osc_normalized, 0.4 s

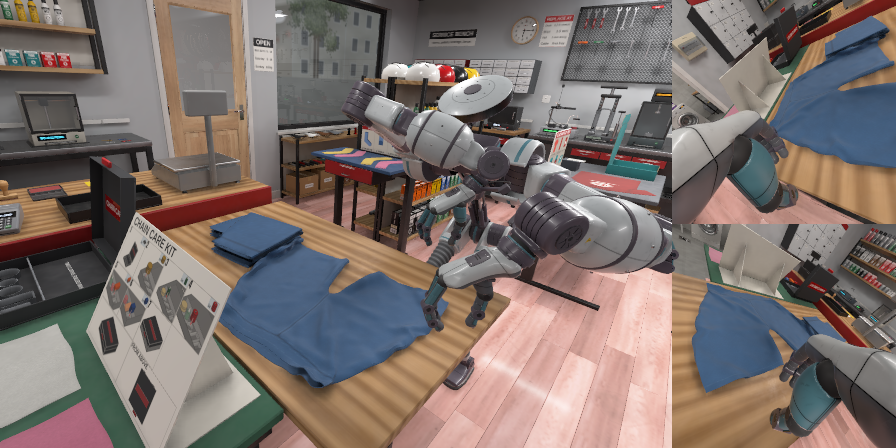R 540 156 145, 0 0 -100, 70 -71 0, 48, tips 21 24 153, 30 92 155, 6 92 154. L 846 363 142, -1 0 -100, -70 71 1, 47, tips 22 -24 153, 29 -91 155, 6 -92 155. Base. Camera 1416 578 572, -66 -64 -39, -71 70 5

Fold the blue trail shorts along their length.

[0.000, 0.000, 0.000, 0.000, 0.000, 0.000, 0.20, 0.000, 0.000, 0.000, 0.000, 0.000, 0.000, 0.000, 0.000, 0.000, 0.000, 0.000, 0.000, 0.000, 0.000, 0.000, 0.20, 0.000, 0.000, 0.000, 0.000, 0.000, 0.000, 0.000, 0.000, 0.000, 0.020, 0.244, -0.091]
